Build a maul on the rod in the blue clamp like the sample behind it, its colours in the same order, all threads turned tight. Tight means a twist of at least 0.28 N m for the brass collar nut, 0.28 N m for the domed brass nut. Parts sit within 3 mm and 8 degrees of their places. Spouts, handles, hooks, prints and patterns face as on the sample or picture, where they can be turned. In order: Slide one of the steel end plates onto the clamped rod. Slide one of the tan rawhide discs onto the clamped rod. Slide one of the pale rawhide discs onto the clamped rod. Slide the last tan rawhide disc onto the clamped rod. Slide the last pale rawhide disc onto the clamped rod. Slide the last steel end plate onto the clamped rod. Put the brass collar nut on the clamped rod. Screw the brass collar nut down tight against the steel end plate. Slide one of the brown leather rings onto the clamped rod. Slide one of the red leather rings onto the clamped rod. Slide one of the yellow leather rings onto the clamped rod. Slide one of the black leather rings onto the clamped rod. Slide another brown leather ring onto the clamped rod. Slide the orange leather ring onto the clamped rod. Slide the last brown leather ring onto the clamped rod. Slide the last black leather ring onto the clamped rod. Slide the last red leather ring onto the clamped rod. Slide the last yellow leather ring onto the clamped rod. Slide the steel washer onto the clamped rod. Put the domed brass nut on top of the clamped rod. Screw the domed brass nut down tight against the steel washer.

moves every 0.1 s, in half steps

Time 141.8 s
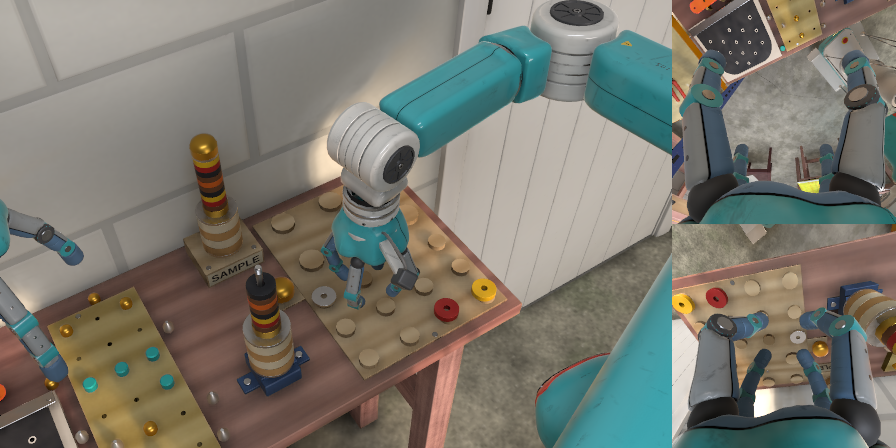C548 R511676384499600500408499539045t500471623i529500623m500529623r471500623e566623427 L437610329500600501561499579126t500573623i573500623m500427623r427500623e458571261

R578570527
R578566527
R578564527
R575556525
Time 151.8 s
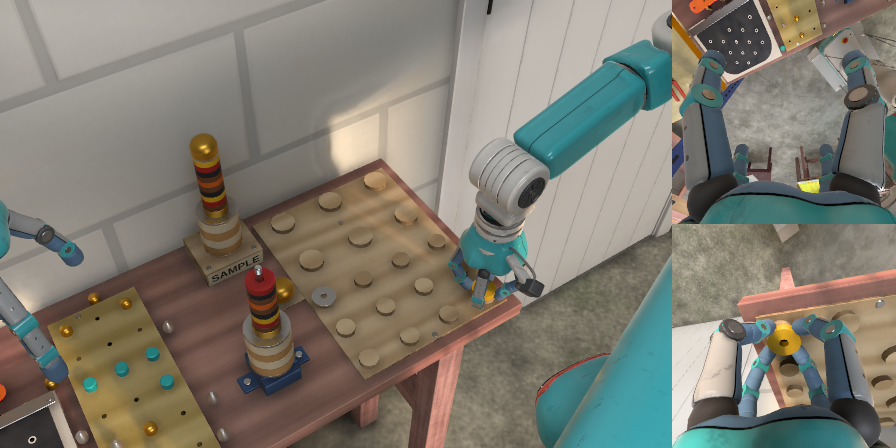C548 R548702400499600499408500539026t500480623i520500623m500520623r480500622e609632438 L437610329500600501561499579126t500573623i573500623m500427623r427500623e458571261

R500494500m500481491
R495480497t500512494
R488464494
R471446487t500508497i488500495m500487494r511500495
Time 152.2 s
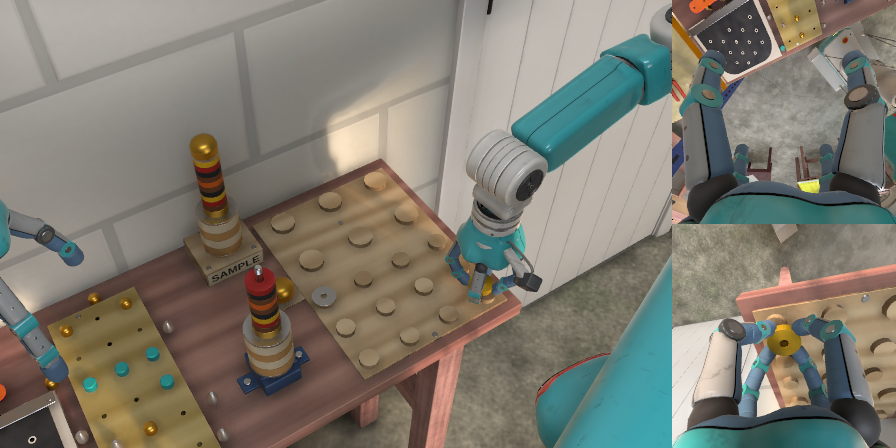C548 R546697400499600500408500539026t500481622i520500622m500520623r480500622e608631439 L437610329500600501561499579126t500573623i573500623m500427623r427500623e458571261

R454434481
R439430474
R432430470
R428432470
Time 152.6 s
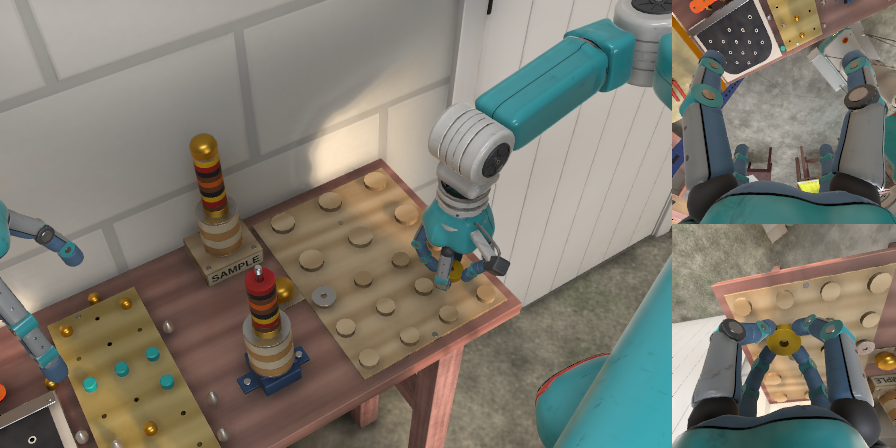C548 R535685395500600500408500539026t500480623i520500623m500520623r480500622e594627438 L437610329500600501561499579126t500573623i573500623m500427623r427500623e458571261

R426434469
R426436469e418472476
R426438469e423466474
R424442468
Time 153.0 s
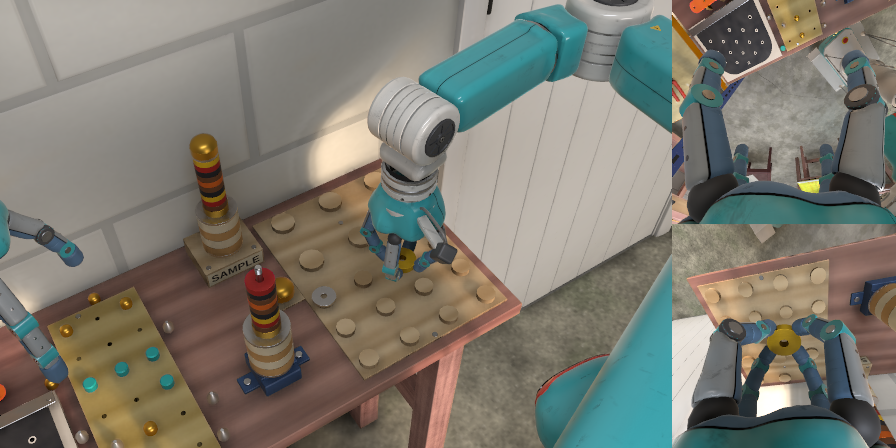C548 R517670388500600500408500539026t500480623i520500623m500520623r480500622e576621433 L437610329500600501561499579126t500573623i573500623m500427623r427500623e458572261

R422444467
R421444466
R420444464
R420448464
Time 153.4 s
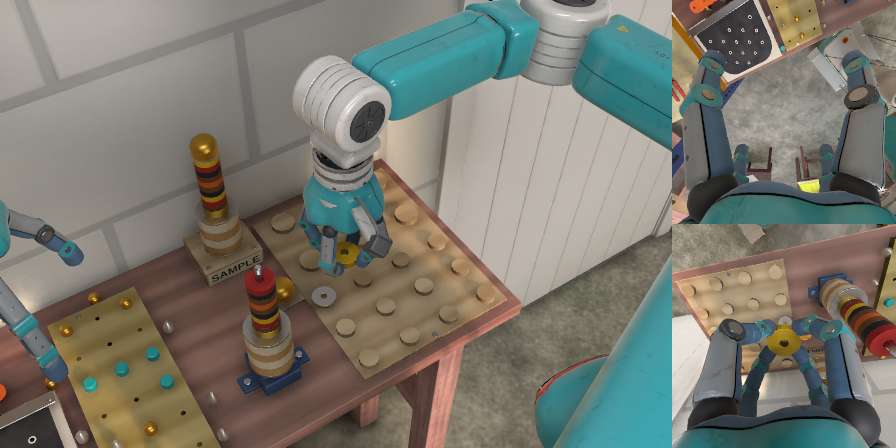C548 R499658381500600500408500539026t500480623i520500623m500520623r480500622e560615424 L437610329500600501561499579126t500573623i573500623m500427623r427500623e458572261

R419452465
R420458468
R424464468
R441478474
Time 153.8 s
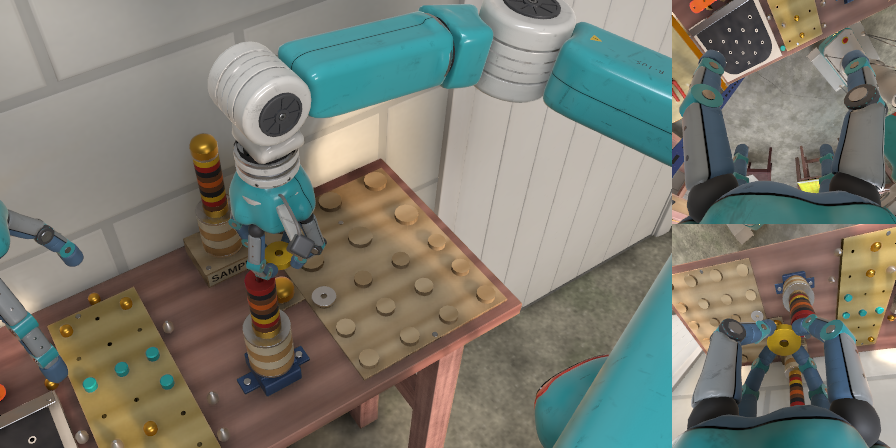C548 R482651374500600500408500539026t500480623i520500623m500520623r480500622e546609410 L437610329500600501561499579126t500573623i573500623m500427623r427500623e458572261

R460490482
R479496492
hold
hold
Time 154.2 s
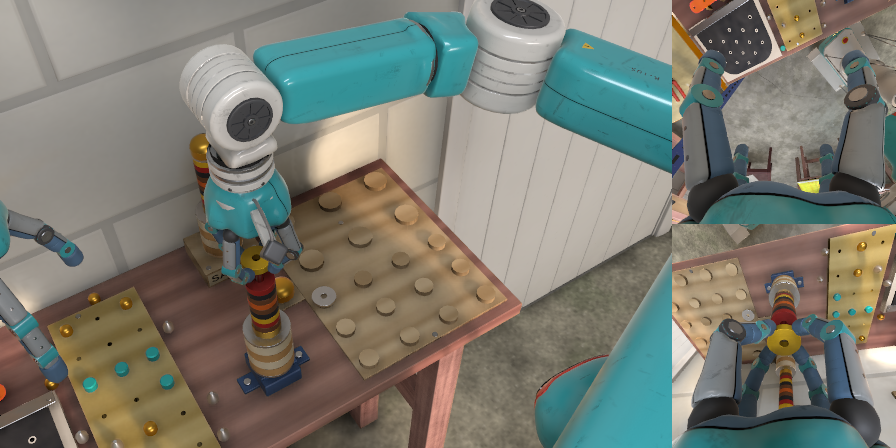C548 R478650372500600500408500539026t500480623i520500623m500520623r480500622e543608404 L437610329500600501561499579126t500573623i573500623m500427623r427500623e458572261

hold
hold
R501500498
R501504498
R501510498
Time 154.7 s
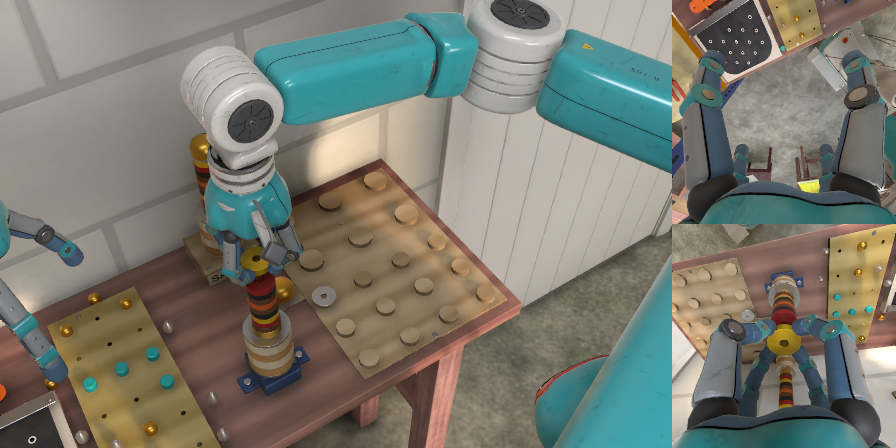C548 R478651372500600500408500539026t500480623i520500623m500520623r480500622e543608404 L437610329500600501561499579126t500573623i573500623m500427623r427500623e458572261

R501512498
R503508499
hold
hold
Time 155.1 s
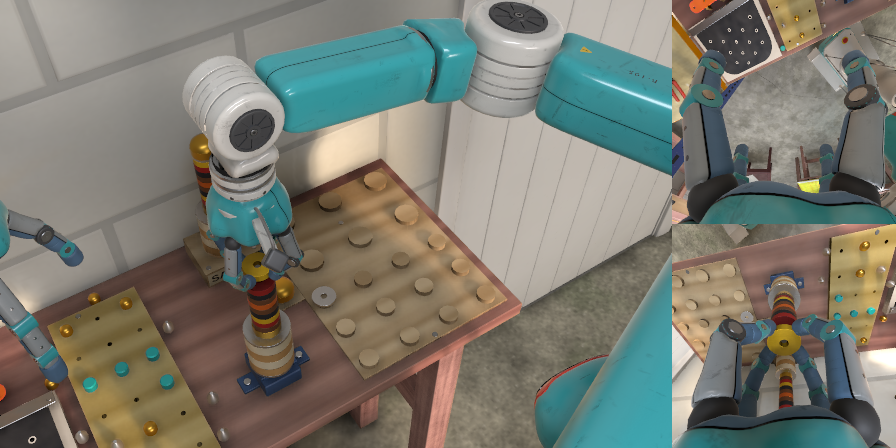C548 R478653372500600500408500539026t500480623i520500623m500520623r480500622e543610405 L437610329500600501561499579126t500573623i573500623m500427623r427500623e458572261

hold
R500506500
R500514500
R503518499
R503518499t500507497i491499496m500490496r508499497
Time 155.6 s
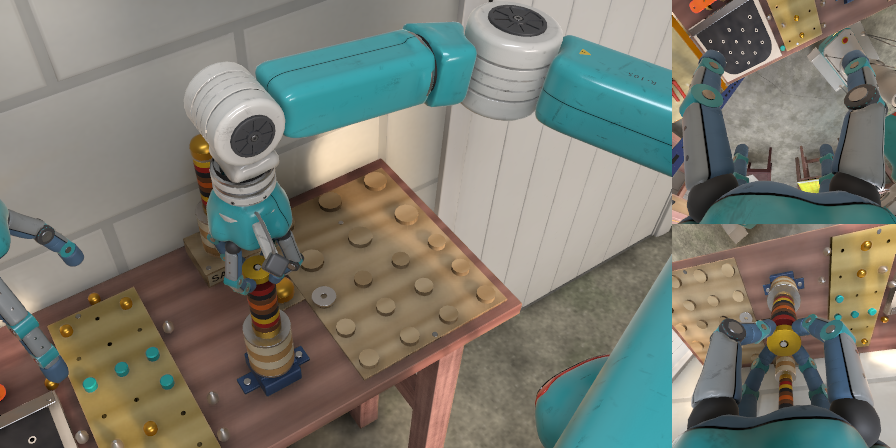C548 R478655372499600500408499539026t500481622i520500623m500520622r480500622e543611405 L437610329500600501561499579126t500573623i573500623m500427623r427500623e458572261

R503518499t500502499i497500499m500497499r503500499
R500506500t500499500i501500500m500501500r499500500
Rt500498500i502500500m500502500r498500500
Rt500497500i503500500m500503500r497500500
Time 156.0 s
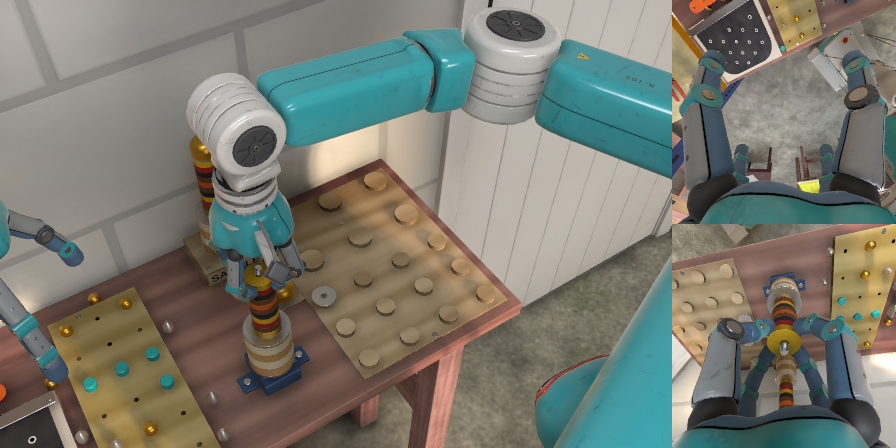C548 R478658372500600500408500539030t500479623i522500623m500522623r478500622e543612405 L437610329500600501561499579126t500573623i573500623m500427623r427500623e458572261

Rt500496500i504500500m500504500r496500500
Rt500493500i507500500m500506500r494500500
hold
hold
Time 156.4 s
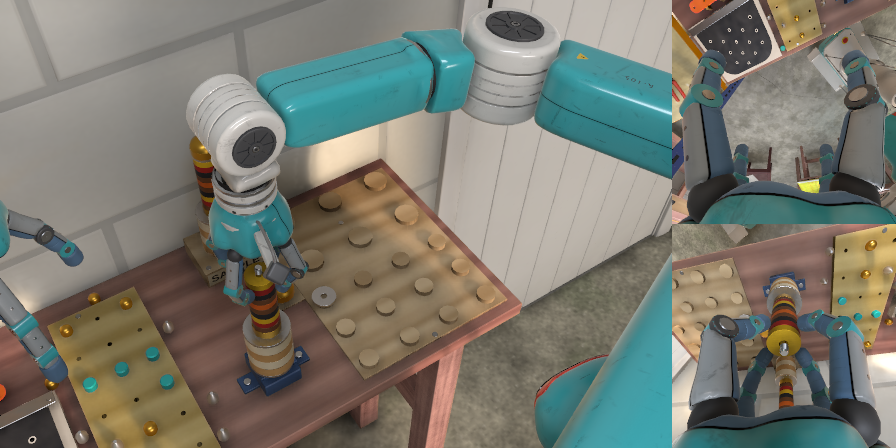C548 R478658372500600500408500539041t500472623i527500623m500527623r473500622e543612405 L437610329500600501561499579126t500573623i573500623m500427623r427500623e458572261

R512480504
R524468510
R545476523500504500500e531486541
R560498537500508500500
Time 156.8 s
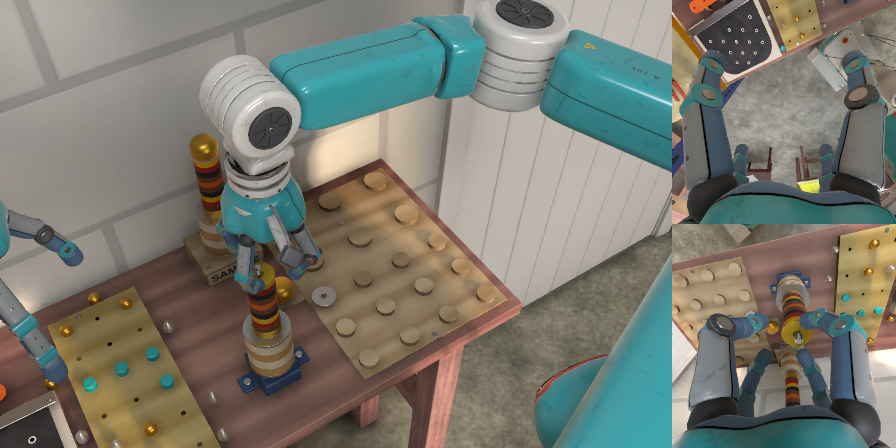C548 R483654375500600500408500540044t500471623i529500623m500529623r472500623e546610410 L437610329500600501561499579126t500573623i573500623m500427623r427500623e458572261

R559534543500514500500r499500500
R547568544500518500500
R535586541500518500500
R526590538500518500500
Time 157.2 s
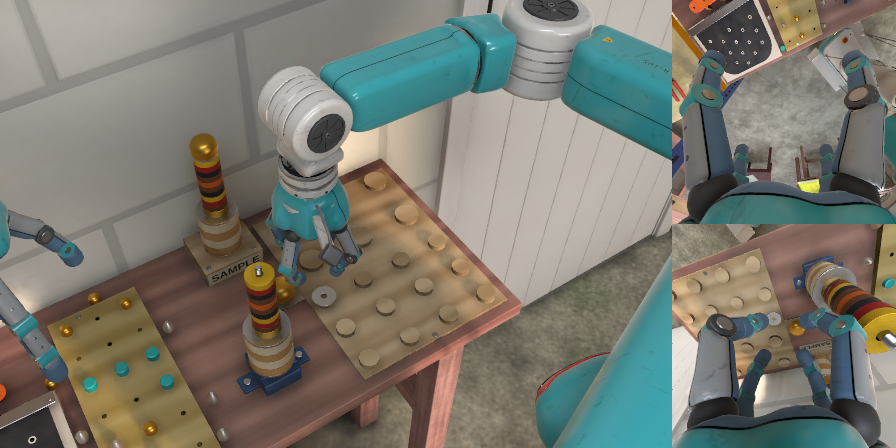C548 R493667384499600500414499551044t500471623i529500623m500529623r471500623e557618420 L437610329500600501561499579126t500573623i573500623m500427623r427500623e458571260

R518592539500520500500
R510592541500520500500
R503588542500518500500
R498578539500518500500e509536500
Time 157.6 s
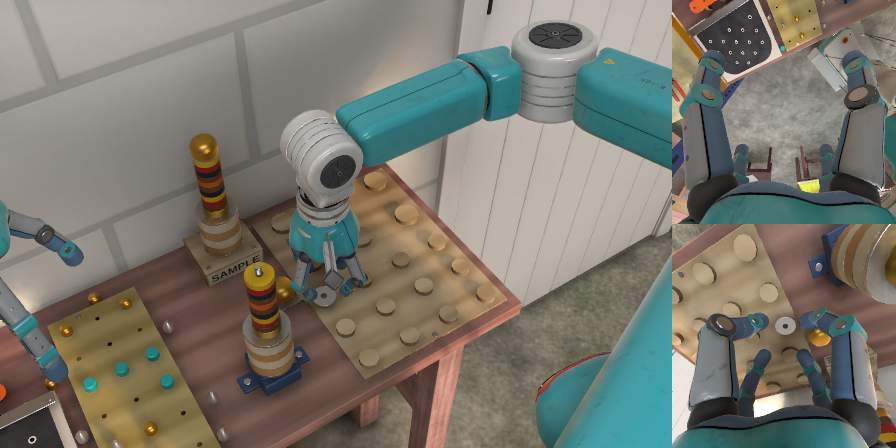C548 R495687393500600500422500562044t500471623i529500623m500529623r471500623e562629423 L437610329500600501561499579126t500573623i573500623m500427623r427500623e458571260

R493558532500514500500e502524496
R490538524502508501500
R495518513502504501500
R500504504
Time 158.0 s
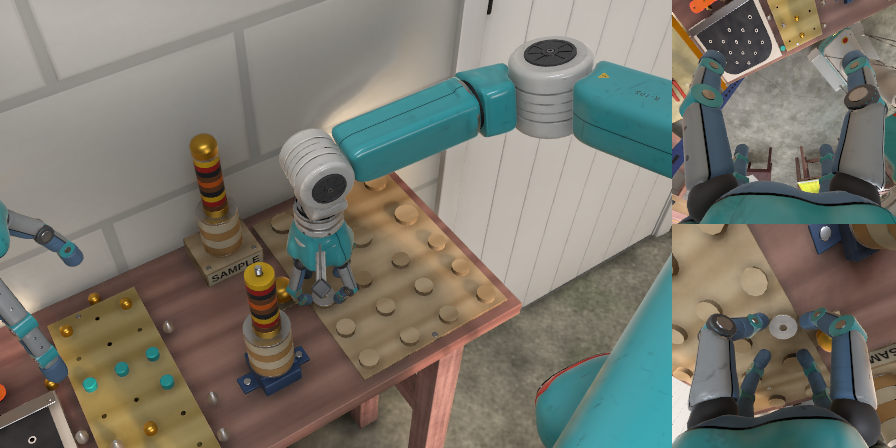C548 R494697398500600500427500568044t500471623i529500623m500529623r471500623e562633422 L437610329500600501561499579126t500573623i573500623m500427623r427500623e458571260

hold
R501496498500500500500
R501498498
R501508498
R503518499
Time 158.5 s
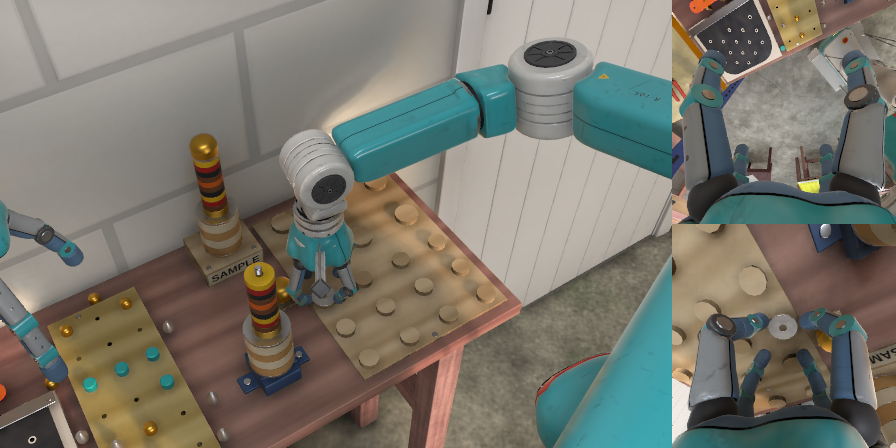C548 R494697399500600500427500568044t500471623i529500623m500529623r471500623e562633422 L437610329500600501561499579126t500573623i573500623m500427623r427500623e458571260

R503522499
R501520498t500503500i496500500m500497500r503500500
R501512498t500511500i489500500m500489500r511500500
R501504498t500511500i489500500m500489500
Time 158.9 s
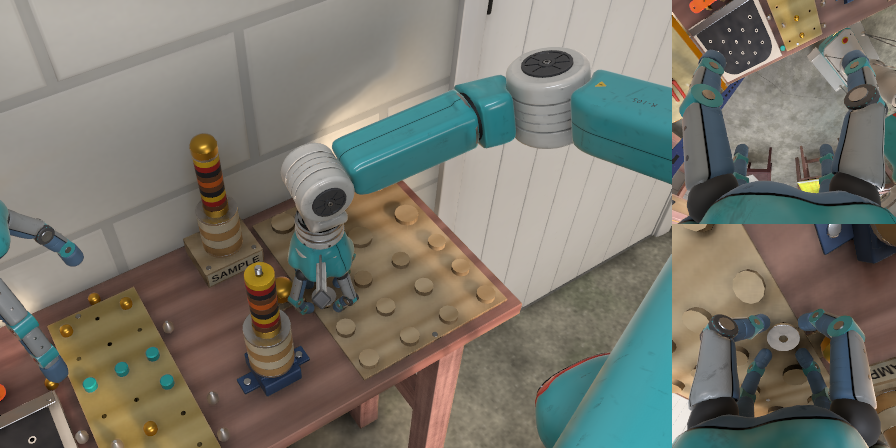C548 R494702398500600500427500568037t500475623i526500623m500526623r474500623e562636421 L437610329500600501561499579126t500573623i573500623m500427623r427500623e458571261

Rt500509500i490500500m500490500r511500500
Rt500503499i494500498m500494498r505500498
R502498501t500507496i488500494m500487493r511500494
Rt500512493i481500490m500480489r518500490
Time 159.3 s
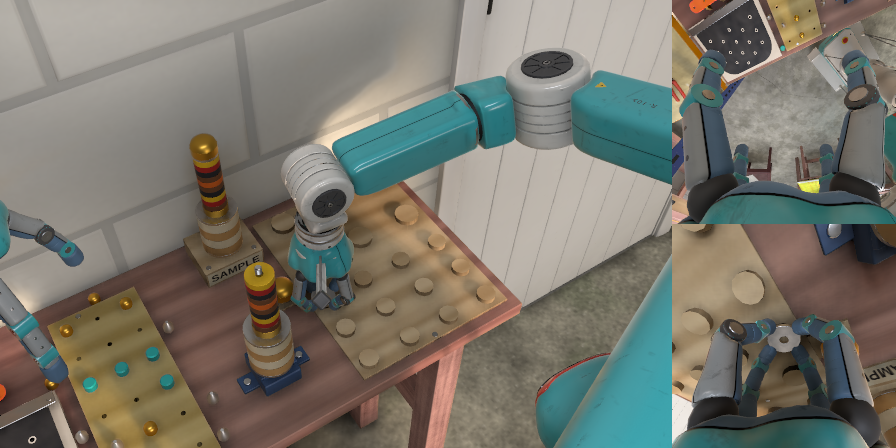C548 R494702398500600500427500568027t500480623i520500623m500520623r479500623e562636421 L437610329500600501561499579126t500573623i573500623m500427623r427500623e458571261

Ri483500490m500482490
Ri483500491m500483491r516500492
R502486496
R505466494i484500492
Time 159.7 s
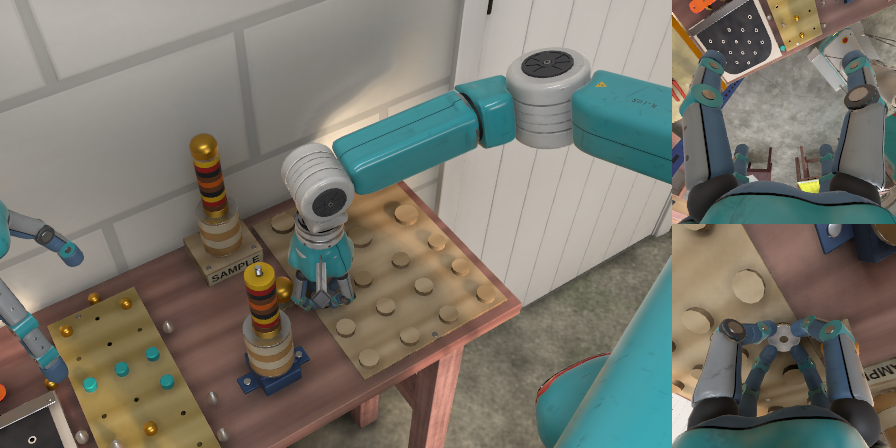C548 R494702398500600500427500568024t500481622i518500622m500519622r481500622e562636422 L437610329500600501561499579126t500573623i573500623m500427623r427500623e458571261

R505440489t500506497i488500494m500489495r512500495
R503412481t500507497i487500493m500488494r513500494
R501396476t500508496i486500492m500487493r514500493
R498390474e488444501
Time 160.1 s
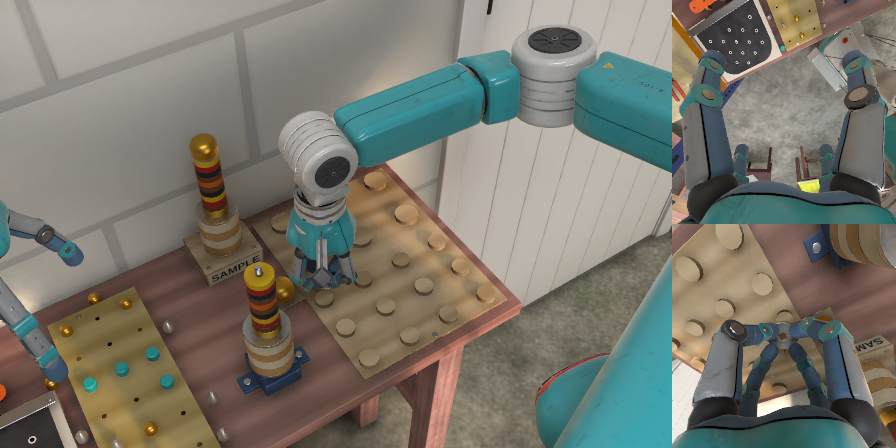C548 R494685395500600500427499568019t500484621i517500621m500516621r482500621e562628423 L437610329500600501561499579126t500573623i573500623m500427623r427500623e458571260

R490390470e481442493
R483392467e472442484
R475396460e464446473
R467402454e460446464
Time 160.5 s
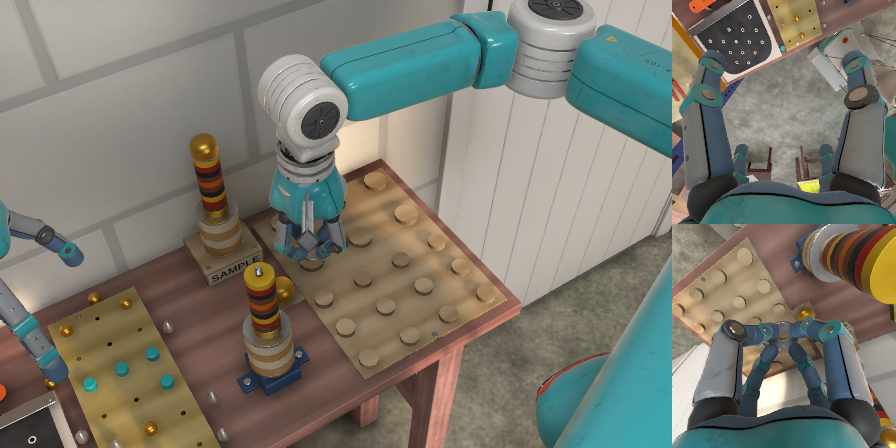C548 R491663389500600500427500568019t500484621i517500621m500516621r482500621e556616420 L437610329500600501561499579126t500573623i573500623m500427623r427500623e458571260

R458418445
R451440437
R453464438
R465492450
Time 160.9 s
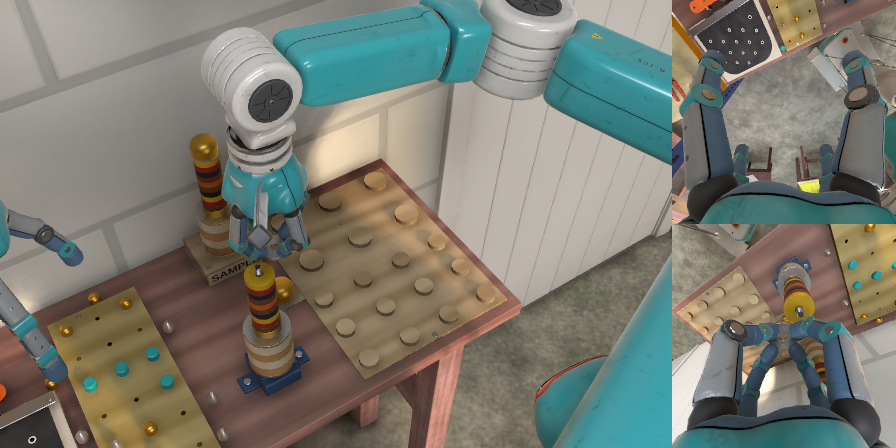C548 R481650376500600500427500568019t500484621i517500621m500516621r482500621e545608408 L437610329500600501561499579126t500573623i573500623m500427623r427500623e458572261

R478504469
R491504487
R500500496499500502500
hold
